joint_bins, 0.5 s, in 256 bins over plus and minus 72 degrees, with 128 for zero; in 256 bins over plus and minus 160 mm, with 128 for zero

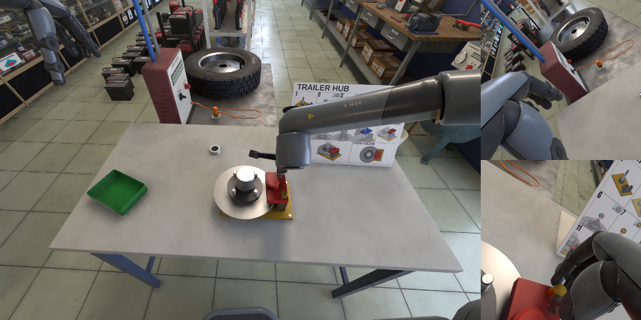R joints 97 62 -108 113 -123 64 -75, 521 -151 970, -2 1 -100, 93 -37 -2, 10, tips 17 34 123, 25 61 124, 6 60 124, -13 42 57. L joints 50 81 -10 119 81 -97 45, 528 296 1316, 0 0 -100, -100 0 0, 96, tips 17 13 122, 29 -106 123, 6 -107 125, -18 -107 121. Torso joints 727. Head -2 49. Camera 128 -3 1479, 66 -2 -75, -4 -100 0

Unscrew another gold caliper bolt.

138 144 107 126 143 65 47 0 127 127 128 128 128 128 128 127 128 128 129 128 127 128 129 128 128 128 128 255 128 128 128 128 128 128 128 128 128 128 128 128 129 128 128
